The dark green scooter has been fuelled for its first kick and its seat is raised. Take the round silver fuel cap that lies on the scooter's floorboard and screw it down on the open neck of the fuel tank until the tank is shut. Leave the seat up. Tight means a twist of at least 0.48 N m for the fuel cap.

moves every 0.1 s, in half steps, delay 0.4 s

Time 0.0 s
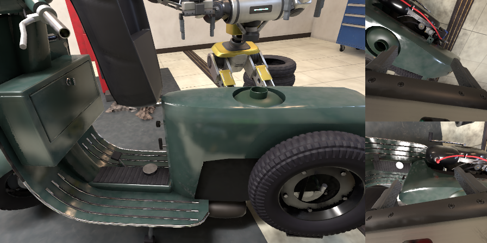C531 R512543488500600500597500523110e467499543 L602528465500600500597500523110e649485519

hold
R500506500 L500506500
R500518500e500518500 L500518500e500518500
R500534500e500534500 L500536500e500536500
R500548500e500546500 L500548500e502546499
R500550500e497548499 L500550500e504544499
R500544500e498544501 L502544499e502542499
R500542500e500542500 L500542500e500542500
R500538500e501540502 L500538500e498540501
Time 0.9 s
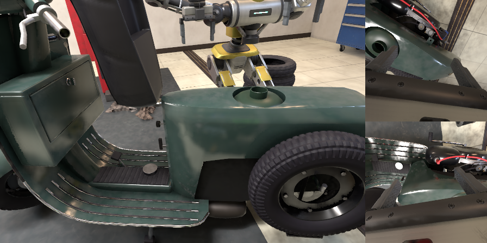C531 R512548488500600500597500523110e466503543 L602533465500600500597500523110e649488519

R500528500e503532501 L500528500e494536502
hold
hold
hold
hold
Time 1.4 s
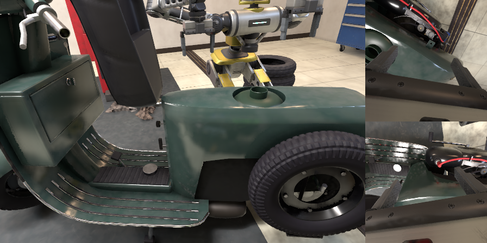C531 R512560488500600500597500523110e466515543 L603545465500600500597500523110e650500518

hold
R497524499496502500500
R494548496492506501500
R489572493487508500500e488530519
R484588491484510502500e494506534 L500500500
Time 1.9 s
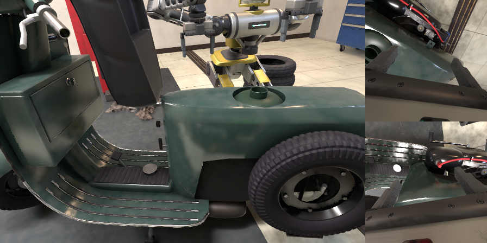C531 R512561488500600500597500523110e467517543 L603545465500600500597500523110e649502519

R478598491480512503500
R472602489479514501497
R467602487479514501500
R463600486477514502500
R460598485477514502500
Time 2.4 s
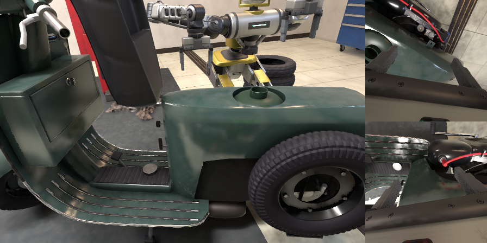C531 R509578487499599489599503516110e464522547 L603545465500600500597500523110e649502519

R456596484477514502500
R453596481477514502500
R448594481477514502497
R441590479477518502500
R434584478480520503500
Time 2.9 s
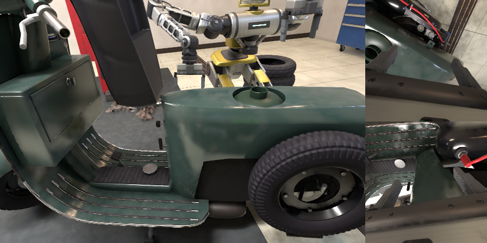C531 R500605483495595470600506502107e465519551 L603545465500600500597500523110e649502519

R426574474482522503500
R421568470482522503500
R415562467482522503500
R415562467484522502496
R417564465484524502500
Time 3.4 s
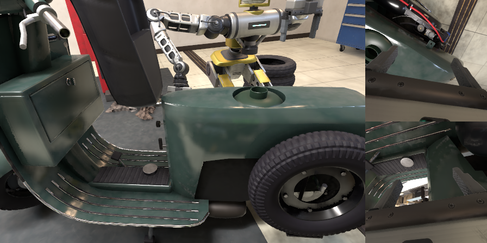C531 R485629477487588454599507485104e463529546 L603545465500600500597500523110e649502519

R424568462482524503500
R438574455482520503500
R453578449484516502497
R469572445488514502500
R482562445491510503500
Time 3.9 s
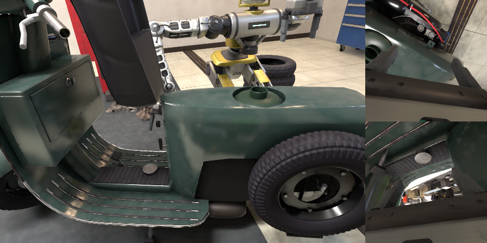C531 R463647468475579444593504464100e462542539 L603545465500600500597500523110e649502519

R491548452492508503500
R495536463494506500500
R499518479
R500508494
hold
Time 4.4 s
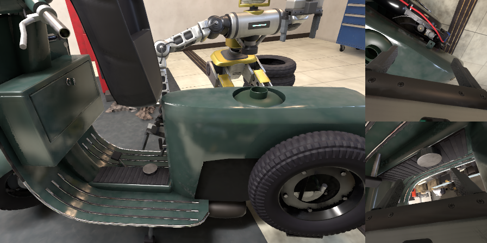C531 R453666455467572439588501453097e468563528 L603545465500600500597500523110e649502519

hold
R498508490500500500497
R495518481500500500493
R492528473
R490536474501500502497
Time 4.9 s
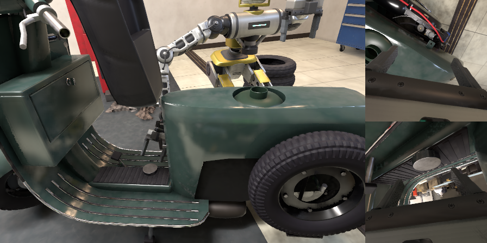C531 R453669451465571438587500451097e472570525 L603545465500600500597500523110e649502519

R493536481
R495532487
R495524493
R499518496
R497508499
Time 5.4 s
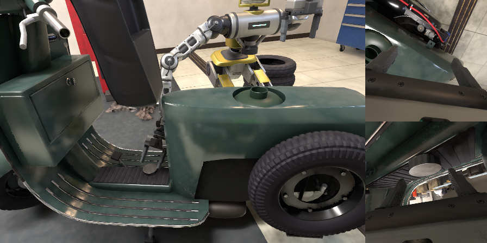C531 R451676446465571438587500451087e478577521 L603545465500600500597500523110e649502519

hold
hold
R500500500500500500460
R500500500500500500460
R500500500500500500460
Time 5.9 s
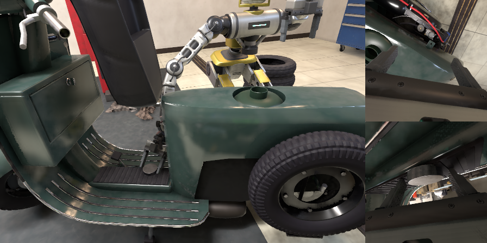C531 R450681444465571438587501451087e484584520 L603545465500600500597500523110e649502519

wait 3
R500500500500500500490
R500500500500500500490
R500500500500500500490
hold
hold
R502484510501500497500
R502468523503500497500
R504446535505502496500e445420512
R512434545509500495500
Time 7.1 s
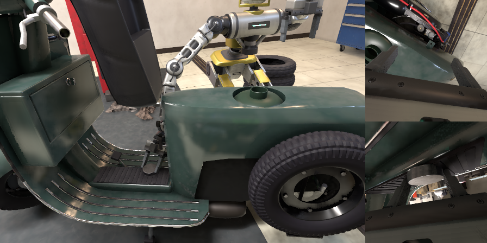C531 R450681444465571439587500451067e484584520 L603545465500600500597500523110e649502519

R516422556512502493500
R527416560515502490500
R536416561519502489500
R544418561521502488500
R551420558521502488500
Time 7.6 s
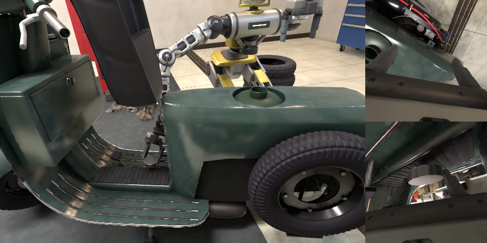C531 R451670451467574441587500450067e473569523 L603545465500600500597500523110e649502519

R556418554519500487500
R560418546519500487500
R563416538519500489500
R567414526520490490500
R566412518519480493500
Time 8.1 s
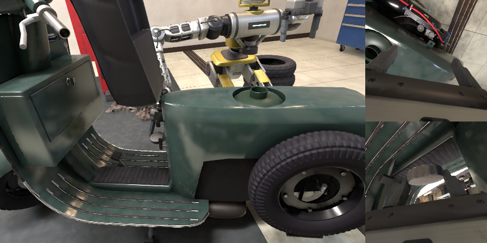C531 R461648468473586456586500448067e463546537 L603545465500600500597500523110e649502519

R568410511518472496500
R569410508518470496500e500494517
R569410508518470496500
R570410506515468494500
R572412503515468494500
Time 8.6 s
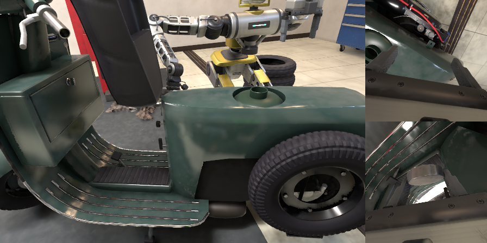C531 R477628477483593469588501452067e461535548 L603545465500600500597500523110e649502519

R573416503518468496500
R573422501518468496500
R573426496515468494500
R574434487502468495500
R575442477490470495500
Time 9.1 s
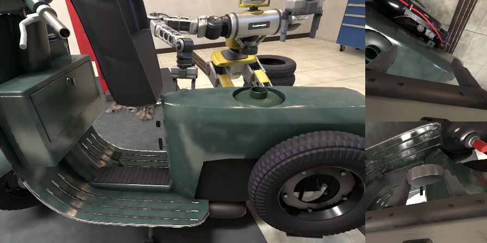C531 R497602480495598482598502481067e461535549 L603545465500600500597500523110e649503519

R577448461481472494500
R578450446476472492500e526522431
R579454432474472493500e532516426
R579458426474472493500
R577468420474472493500
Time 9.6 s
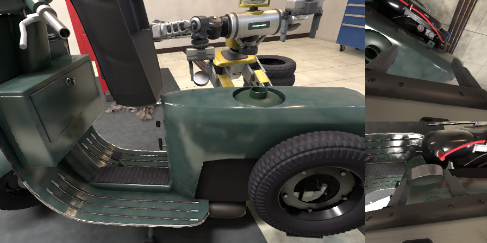C531 R517583478502599487599499511067e464543533 L603545465500600500597500523110e649503519

R574476417474472493500
R572488413478476491500
R572494412482480492500
R568498409484482491500
R562498409486484492500
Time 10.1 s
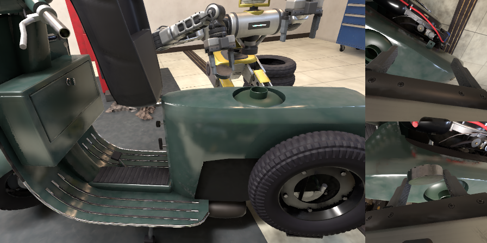C531 R538572460515593468593498537067e474548513 L603545465500600500597500523110e649502519

R552500415489486493500
R541500427489488493500
R529500445492492495500
R520500461494496496500
R509500478
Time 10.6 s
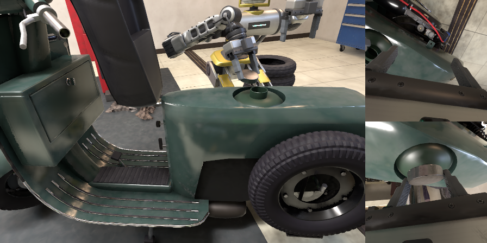C531 R557569436529586457584499555067e488553498 L603545465500600500597500523110e649502519

hold
hold
hold
R493506511498498501500
R490512519
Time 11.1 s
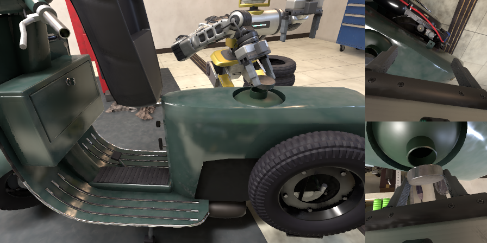C531 R564569423535582455580500561067e497554492 L603545465500600500597500523110e649502519

R491518516
R498522505e488502509
R498518501
R498508501
R496504506501500502500
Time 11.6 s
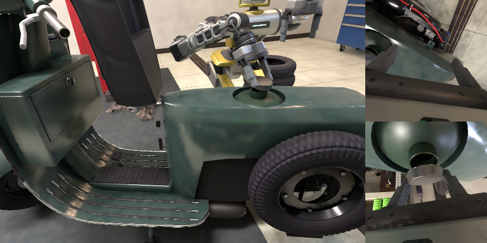C531 R563571425535581454579501561067e494555494 L603545465500600500597500523110e649502519

R493502511
R495504508497500497500
R494508507493500494500
R493510505492500495500
R495510504491500493500
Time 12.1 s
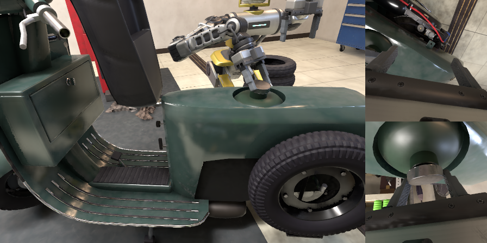C531 R562574426535582454579501561067e492556495 L603545465500600500597500523110e649502519

R496512501491500493500
R498512501492500495500
R498508501
hold
R498500501500502500500
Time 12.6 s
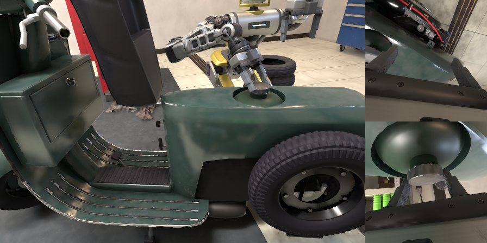C531 R562576427541574447579500561067e488558499 L603545465500600500597500523110e649502519

hold
R498500501500500500500
hold
hold
R498504501499500498500
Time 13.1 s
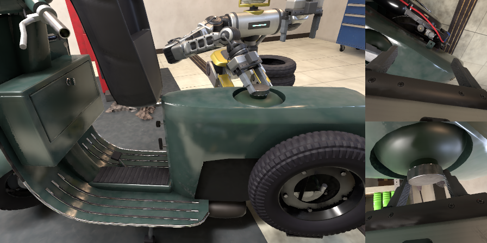C531 R562577427542572444579501561067e486559501 L603545465500600500597500523110e649502519

R497508499499500498519
hold
R498502501500500500500
hold
R500500500501500502500
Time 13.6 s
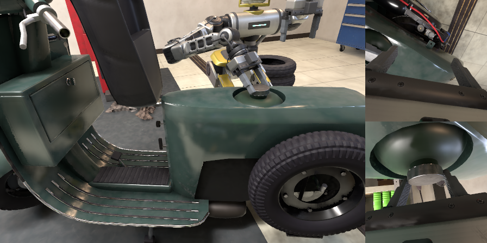C531 R562577427543571444579500561067e486559502 L603545465500600500597500523110e649502519

R500502500510494509500
R503502501521488518500
R503502503525486523500
R501502504526484524500
R499504503526484524500
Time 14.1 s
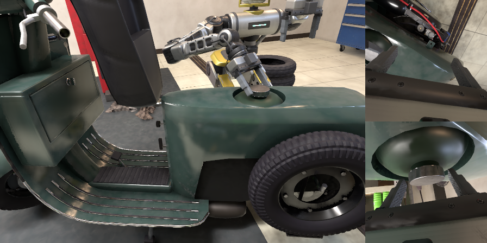C531 R561578427542572445579501561086e485560502 L603545465500600500597500523110e649502519

R499504503526486524500
R499504503524486525500
R499502503522486526500
R496502501521486528500
R496504501521484528500
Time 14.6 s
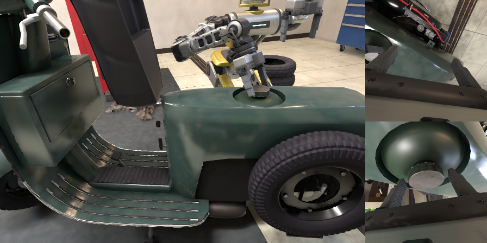C531 R562579427531590470569500572086e496555493 L603545465500600500597500523110e649502519

R496504501521484528500
R498502501519478527500
R500500500511446517500
R498500501502418506500
R497502499500440500500
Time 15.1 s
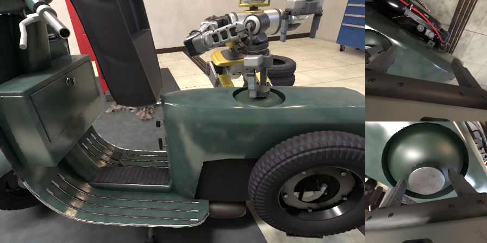C531 R561580428510599493558500581086e510549485 L603545465500600500597500523110e649502519

R499502498500476500500
hold
R500500500500500500460
R500500500500502500460
R500500500500500500460
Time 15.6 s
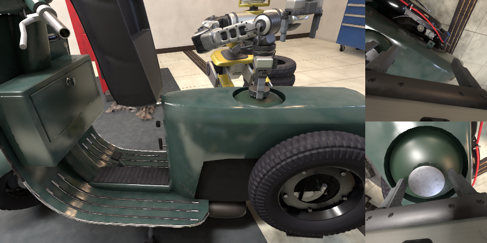C531 R561580428500600501517499599086e518545483 L603545465500600500597500523110e649502519

R500500500498500501490
R500500500498500501490
R500500500500500500490
hold
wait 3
R500502500498518501500
